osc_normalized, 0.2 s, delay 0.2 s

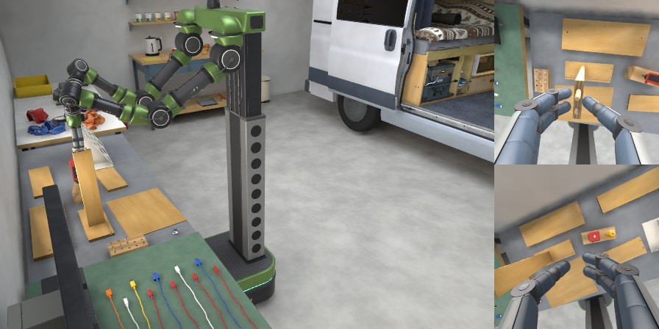R 707 -151 451, 23 2 -97, -27 -96 -9, 18, tips 0 -18 146, 12 17 147, -12 16 146. L 722 97 409, 4 10 -99, 1 -100 -10, 15, tips 0 17 145, 12 -16 146, -12 -15 147. Base. Camera 826 1774 1045, -43 -79 -43, -88 48 -1

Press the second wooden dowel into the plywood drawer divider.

[0.000, 0.000, 0.000, 0.000, 0.000, 0.000, 0.72, 0.000, 0.000, 0.000, 0.000, 0.000, 0.000, 0.000, 0.000, 0.000, 0.002, 0.012, 0.044, -0.006, 0.004, 0.000, 0.71, 0.000, 0.000, 0.000, 0.000, 0.000, 0.000, 0.000, 0.000, 0.000, 0.000, 0.000, 0.000]
